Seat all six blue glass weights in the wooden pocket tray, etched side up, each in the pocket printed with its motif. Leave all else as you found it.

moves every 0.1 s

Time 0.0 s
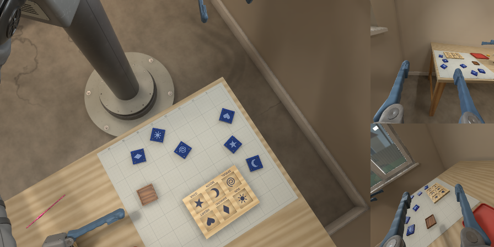C577 R464672223596518520514531406124e361676281 L527676372541520411409503459124e477666511

R500500500500500500460
R504499505499499501460
R511498513497496503460
R522497527493493507500
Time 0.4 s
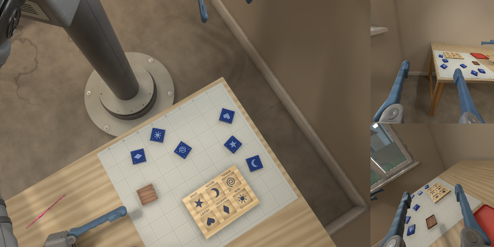C577 R466671225596520522515529406115e361676280 L527676372541520411409503459124e477666511

R533496539490489510460
R541498549488487513460
R546502552487486514473
R547508552486485514500e516479469
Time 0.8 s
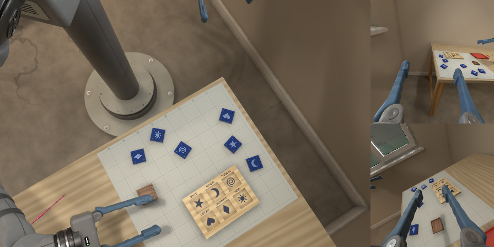C577 R480671241587537531525519405056e362671274 L527676372541520411409503459124e477666511

R548513550486485514500e524478465
R549518548486485514500
R550522546486485514500
R550526544486485514500
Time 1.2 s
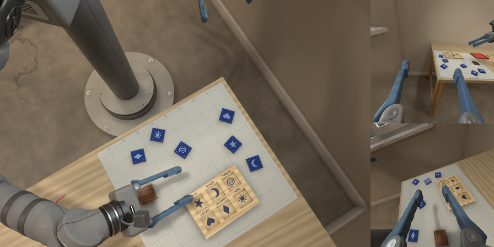C577 R497677257574556538540510409056e371663262 L527676372541520411409503459124e477666511

R549529542486485514500
R547530539487486513500e559471467
R543529534488487512500e564488480
R542529532488488512500e569507494
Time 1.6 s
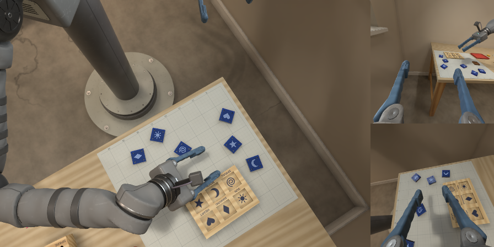C577 R512687270557572539553504415056e390653250 L527676372541520411409503459124e477667510

R544529534487487512500e577514503
R547531537486486513500e583510507
R546535537486486514500
R541537532486486513500
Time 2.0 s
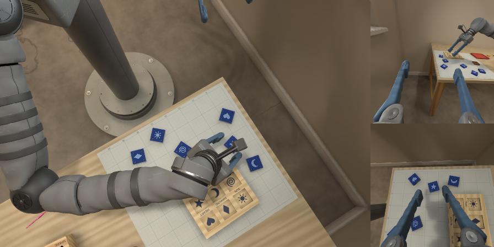C577 R527698282539585535566501425056e416657252 L527676372541520411409503459124e477667510

R529538523488488511500
R517533514491491508500
R507522506494495505500
hold
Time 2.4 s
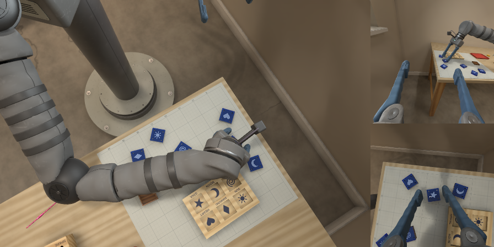C577 R533709287527591530573500432056e433657256 L527676372541520411409503459124e477666511

hold
hold
hold
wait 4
R500507500
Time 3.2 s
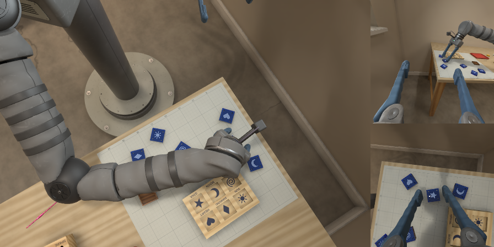C577 R533709287527592529573500432056e433657257 L527676372541520411409503459124e477666511

R501513500
R501515500
R500512500
R500507500
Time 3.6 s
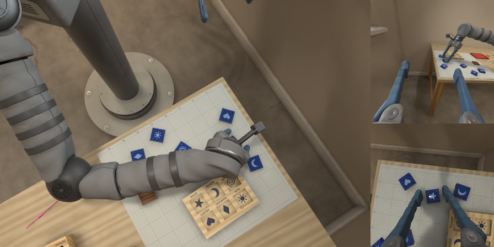C577 R534713287527592529573500432056e433659258 L527676372541520411409503459124e477666511

hold
hold
R500500500500500500479
hold
hold
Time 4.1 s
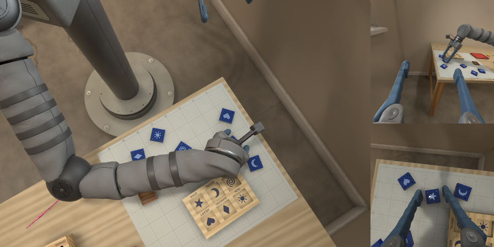C577 R534714287527592529573500432056e433659258 L527676372541520411409503459124e477666511

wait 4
R500500500500500500496
hold
hold
R500494500
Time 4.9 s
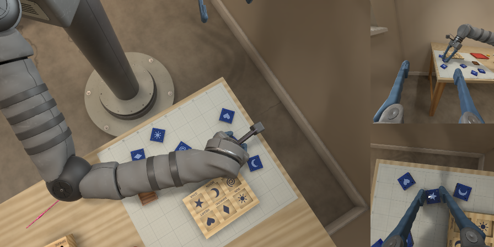C577 R534714287527592529573500432038e433659258 L527676372541520411409503459124e477666511

R499488498500501500500
R493479487500503500500
R484475474500505500500
R475479459501507500500
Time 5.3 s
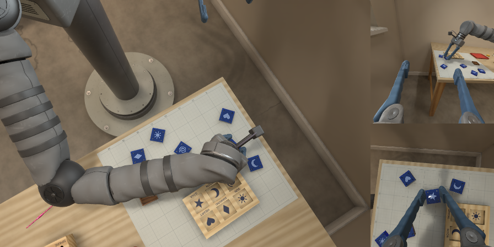C577 R531707282529592528571500429038e431656255 L527676372541520411409503459124e477666511

R468488448501508500500e461486482
R465496442501509500500e457487484
R463499440500510500500e457486485
R463500439500510500500
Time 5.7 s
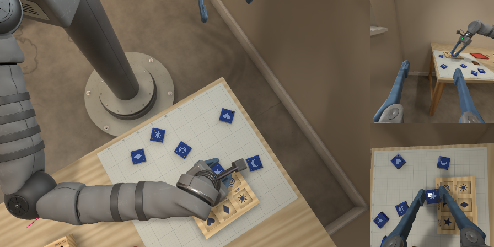C577 R519705263532591526563500422038e417652249 L527676372541520411409503459124e477666511

R464500440499509501500
R468503446499508501500
R474507456499507501500
R483510473
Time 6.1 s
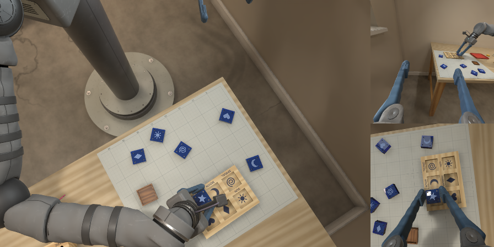C577 R509706245533592522555500417038e406645246 L526676372541520411409503459124e477666511

R492509486
R497506496
hold
hold
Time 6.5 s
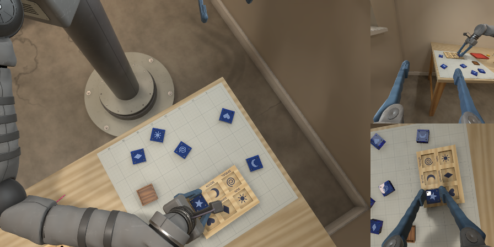C577 R507708243533592522555500416038e404645246 L527676372541520411409503459124e477666511

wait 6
R501503500
R501507500
R501509500
R500509500500501499510
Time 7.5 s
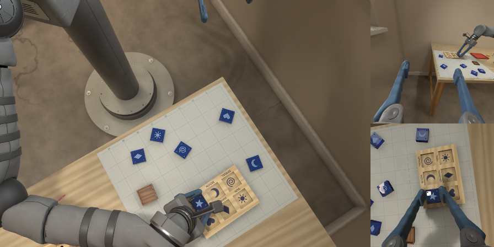C577 R508710243533592522555500416038e404646246 L527676372541520411409503459124e477666511

R500506500500501499506
hold
R501500500500500500500
R500500500
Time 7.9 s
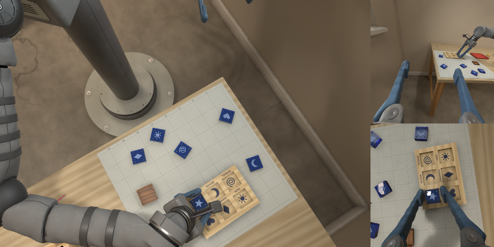C577 R508712243534592521554500416044e404647246 L527676372541520411409503459124e477666511

R500500500
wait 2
R500494500
R499488502500499500512
R496483513500496500500
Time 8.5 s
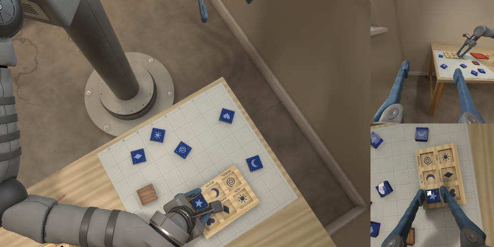C577 R508710243534592521554500416044e404646246 L527676372541520411409503459124e477666511

R492482527500491500500
R487487542500487501500
R484492552500485501500e490496499
R482498557500484501500
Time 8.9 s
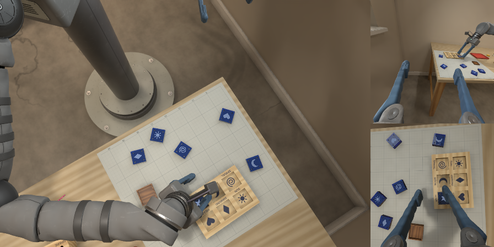C577 R504705255531592525564499423056e401643245 L527676372541520411409503459124e477666511

R481500558500484501500
R481501558500484501500
R482503556500484501500
R485509546501486501500
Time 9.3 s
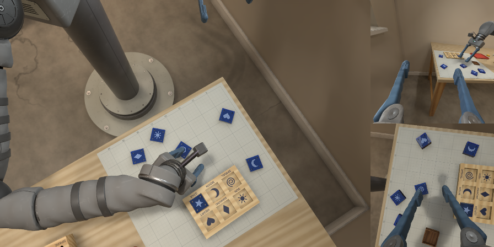C577 R498705274525592529577499436056e399643245 L527676372541520411409503459124e477666511

R489513533501489500500
R494511518
hold
hold
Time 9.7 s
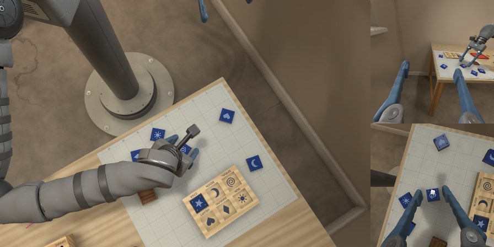C577 R495709283522592532583500444056e399644246 L527676372541520411409503459124e477666511

hold
hold
R501506500
R501512500
R500515500
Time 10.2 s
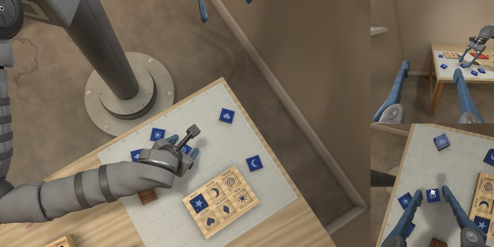C577 R495710283522592532583500444056e399645246 L527676372541520411409503459124e477666511

R500512500
hold
R500504501
hold
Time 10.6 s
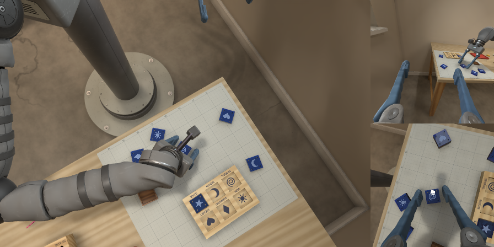C577 R495713283522592532583500444056e399647246 L527676372541520411409503459124e477666511

R500501500500500501479
hold
hold
hold
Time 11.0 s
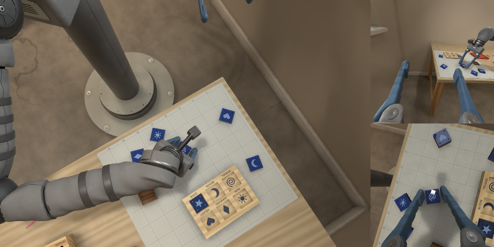C577 R495714283521592532583500444039e400647246 L527676372541520411409503459124e477666511

hold
hold
R500500500500500500495
hold
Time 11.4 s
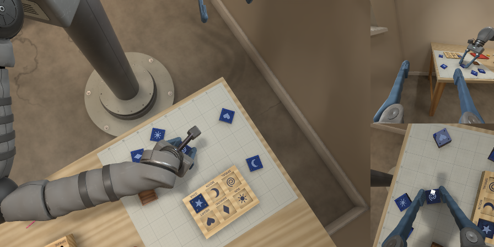C577 R495714283521592532583500444038e400647246 L527676372541520411409503459124e477666511

hold
R500494500
R501487499
R510479493500504500500
R520475487500508500500
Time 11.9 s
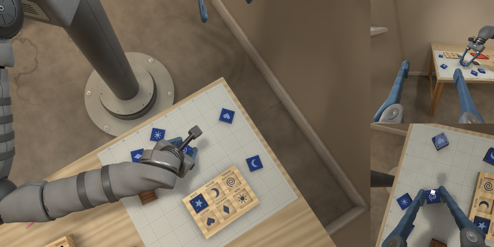C577 R497709282522592531581500442038e400646246 L526676372541520411409503459124e477666511

R534480478500512500500
R544487471500514500500
R550495467500515500500
R552498465500516499500e539517510
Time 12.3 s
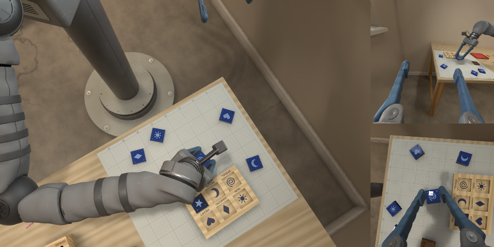C577 R511705272526592529571501430038e409648247 L527676372541520411409503459124e477666511

R552500465499516499500
R551501466499516499500
R545504470499514500500
R537507476499512500500
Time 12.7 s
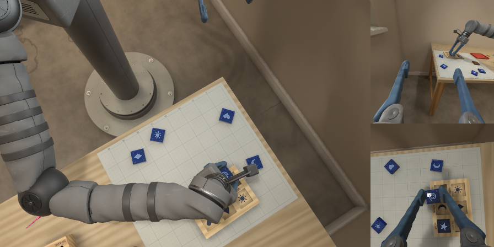C577 R527706262530592524559502419038e423652251 L527676372541520411409503459124e477666511

R523509484499508500500
R511509492
R503507497499502499500
hold
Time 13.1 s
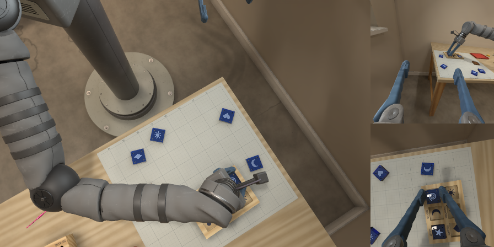C577 R532708259532592521554501416038e428653253 L527676372541520411409503459124e477666511

hold
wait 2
R500503500
R500506500
R500509500
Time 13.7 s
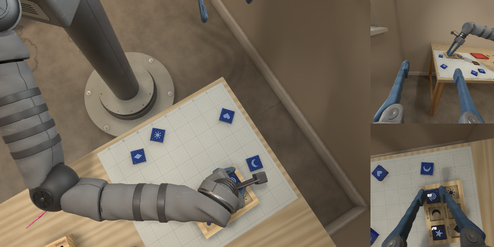C577 R532709259532592521554501416038e428654253 L527676372541520411409503459124e477666511

R500508500500500500510
R500506500500500500506
hold
hold
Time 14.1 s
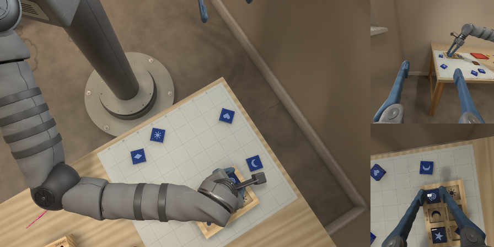C577 R532712259532592521554501416042e428655253 L527676372541520411409503459124e477666511

hold
hold
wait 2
R500494500
R500488503500499500512
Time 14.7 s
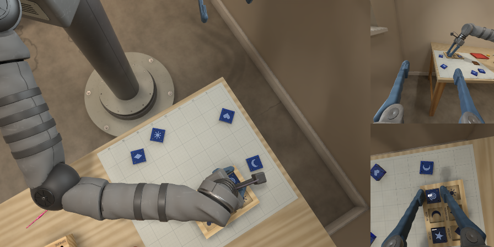C577 R532711259532592521554501416044e428655253 L527676372541520411409503459124e477666511

R500483514500494500500
R499482529500487500500
R498486543500482500500e507499502
R497492553501479499500
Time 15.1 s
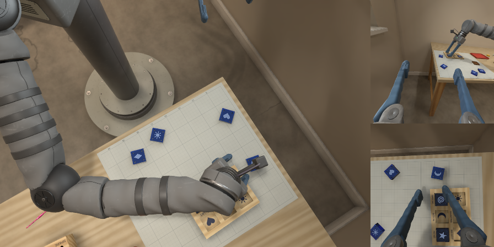C577 R531705268529592525565500424056e429653253 L527676372541520411409503459124e477666511

R497497558501478499500
R496499559501478499500
R496499559501478500500
R496500559501478500500
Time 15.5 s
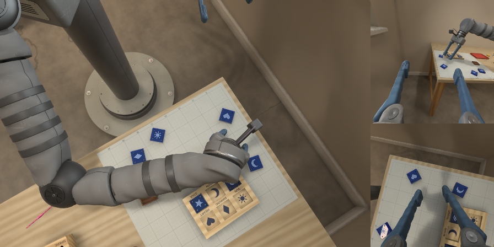C577 R530705288523592533582500443056e432654255 L526676372541520411409503459124e477666511

R497502559501478500500
R497503557501478499500e521508513
R497509547501481500500
R498512535501485500500
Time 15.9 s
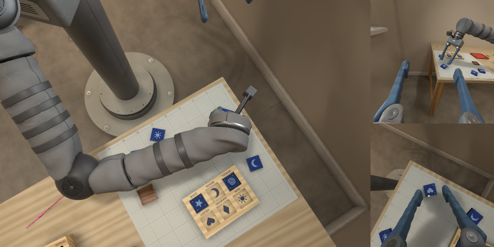C577 R529707306515591538593500464056e439656259 L527676372541520411409503459124e477666511

R498511520501491500500
hold
hold
hold
hold
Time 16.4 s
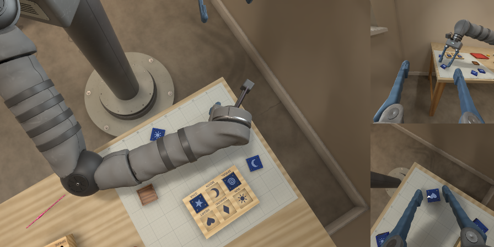C577 R529709310513591539595500470056e441658260 L527676372541520411409503459124e477666511

R500506500
R500512500500499500500
R500515500
R501512500
